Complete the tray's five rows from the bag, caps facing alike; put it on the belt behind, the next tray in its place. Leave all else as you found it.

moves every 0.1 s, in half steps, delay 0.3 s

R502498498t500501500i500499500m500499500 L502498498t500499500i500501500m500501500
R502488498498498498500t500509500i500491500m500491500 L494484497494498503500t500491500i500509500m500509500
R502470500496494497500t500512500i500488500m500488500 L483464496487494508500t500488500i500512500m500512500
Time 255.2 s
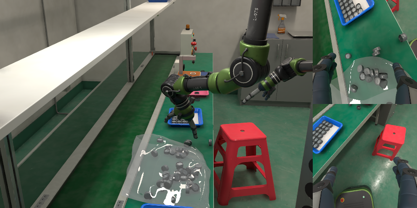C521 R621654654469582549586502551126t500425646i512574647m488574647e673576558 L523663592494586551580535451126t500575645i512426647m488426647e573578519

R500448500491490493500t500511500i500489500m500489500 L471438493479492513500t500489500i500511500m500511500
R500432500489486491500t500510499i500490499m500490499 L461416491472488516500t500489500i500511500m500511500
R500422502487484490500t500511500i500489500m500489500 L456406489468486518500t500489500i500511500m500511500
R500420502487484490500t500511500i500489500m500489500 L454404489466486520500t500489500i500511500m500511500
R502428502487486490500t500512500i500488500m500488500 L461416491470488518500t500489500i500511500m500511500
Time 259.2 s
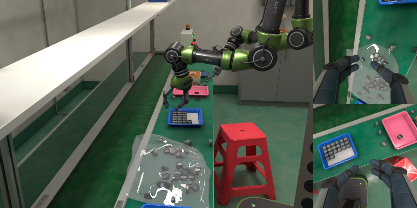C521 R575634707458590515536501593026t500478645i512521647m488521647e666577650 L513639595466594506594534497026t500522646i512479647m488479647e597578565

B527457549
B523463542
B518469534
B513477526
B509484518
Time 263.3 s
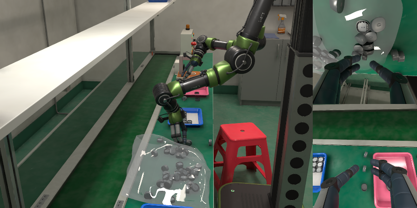C521 R539652752447585501502500600026t500478645i512521647m488521647e627592706 L524675581524593472544515588021t500520645i512482647m488482647e582587591

L526514483475442495500
L528524482475444495500
L520534485481458496500
L513538490488476499500
L505532495i500499500
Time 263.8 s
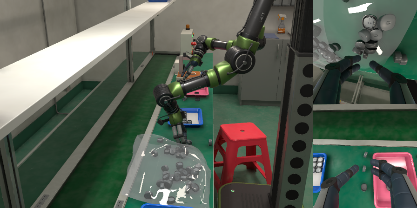C521 R539652752448585501502500600026t500478645i512521647m488521647e627592706 L526676579531590470529522593019t500519645i512483647m488483647e582588591

L502524500t500496500i500504500m500505500
Li500505500
L502506500t500496500i500505500m500506500
Lt500496500i500505500m500505500
L502500500500500500500t500496500
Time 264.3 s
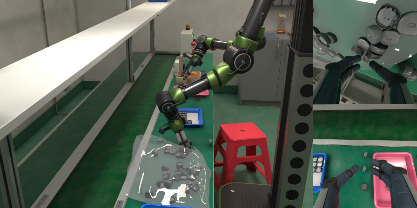C521 R539652752448585501502500600026t500478645i512521647m488521647e627592706 L528682577538587468511530595018t500518645i512484647m488483647e580587590

Lt500497499i500503499m500503499
Lt500493498i500506498m500505498
Lt500491496i500509497m500507497
hold
hold
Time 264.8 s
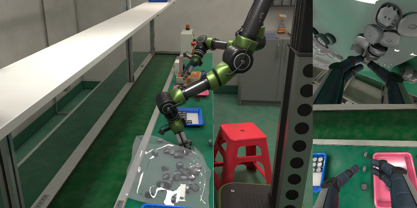C521 R539652752448585501502500600026t500478645i512521647m488521647e627592706 L528683577538587468511530595007t500513646i512488647m488490647e580587590

hold
L502500498t500494498
L502498498
L502488498
L502472500
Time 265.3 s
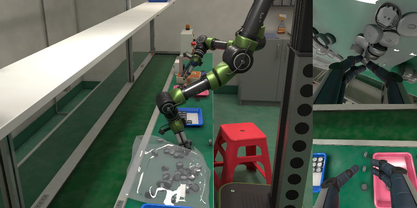C521 R539652752447585501502500600026t500478645i512521647m488521647e627592706 L528683577538587468511530595001t500510644i512488648m488497644e580587590

L502452500
L502438502t500495498i500509496
L502436500i500508497m500499501
L502446500
L502464500
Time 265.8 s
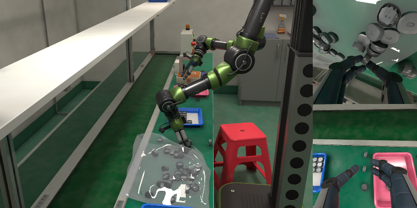C521 R539652752448585501502500600026t500478645i512521647m488521647e627592706 L528680577538587468511530595001t500510644i512488648m488497644e582587590

hold
hold
Lt500496499
hold
hold
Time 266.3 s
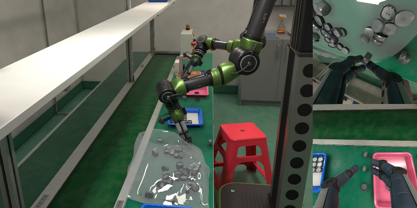C521 R539652752447585501502500600026t500478645i512521647m488521647e627592706 L528670577538587468511530595002t500510644i512488647m488496645e587589591

L500500514509524505500
L497502529515552510500i500507497m500499500
L497504545520584516500t500497499i500507498
L497506555520604516500
L496506563514616514500i500506498
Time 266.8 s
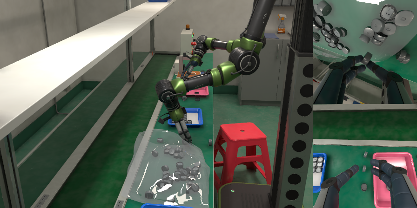C521 R539652752448585501502500600026t500478645i512521647m488521647e627592706 L528670578537587468513529595002t500511645i512488647m488496645e587589591

L494508567507622509500
L494506567497624506500m500499501
L492506567488626503500t500498499
L492504567480624498500
L492504567471624495500
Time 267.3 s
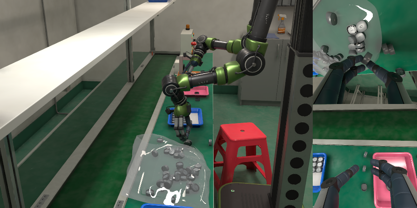C521 R539652752448585501502500600026t500478645i512521647m488521647e627592706 L526672588504593464569524569003t500511645i512488648m488495645e595591595

L492506569463620490500i500505498
L492508569456618489500
L490510570450614484500t500497499
L490512568445612482500
L490514566441608479500t500496499i500506498
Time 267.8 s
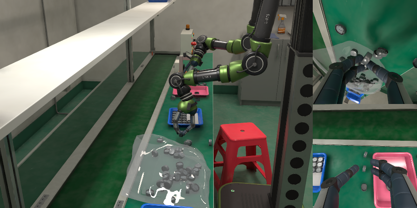C521 R539652752448585501502500600026t500478645i512521647m488521647e627592706 L524673602472588462596526489004t500512645i512488648m488494646e600592599

L490514564439600477500
L491520556445584477500
L493528545453566481500t500497499i500505498
L497534527470542487500t500498499
L500536514483524492500i500504499
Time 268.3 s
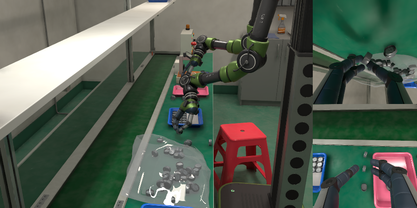C521 R539652752448585501502500600026t500478645i512521647m488521647e627592706 L521675615452578460560497420004t500511645i512488648m488494646e598591605

L500530504t500499500i500501500
L500522500t500501500i500499500m500499500
Lt500502500i500498500m500497500
Lt500503500i500497500m500496500
L502498500t500504500i500496500m500495500
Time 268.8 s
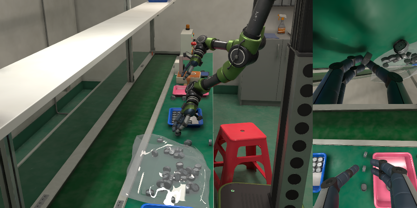C521 R539652752448585501502500600026t500478645i512521647m488521647e627592706 L520681621446574459532473409004t500512645i512487648m488494646e591588615

L502496500t500507500i500494499m500490500
L502494502m500490501
L501494506i500497499
L502494514
L501494522
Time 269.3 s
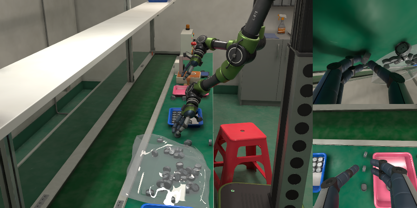C521 R539652752447585501502500600026t500478645i512521647m488521647e627592706 L520683621446574459532473409014t500516645i512483648m488488646e590587616

L500488530
L498482534t500504500i500496500m500496500
L500468530501504494500t500506500i500495500m500494500
L499458522502512484500
L500460504504530465500
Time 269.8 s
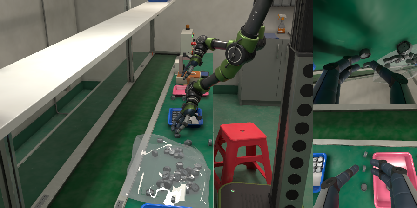C521 R539652752448585501502500600026t500478645i512521647m488521647e627592706 L520682625446574459532473409023t500520645i512480647m488481647e589587618

L502468486506550447500
L502482469510572432500
L501488462515586426500
L503494459521596427500
L503496461526596434500
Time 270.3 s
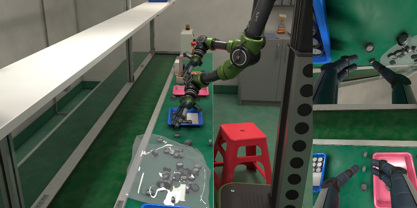C521 R539652752447585501502500600026t500478645i512521647m488521647e627592706 L520676629454582467515471406034t500526645i512475647m488475647e595589612

L502498468526582450500
L501498474522562467500
L502498484514538482500
hold
hold
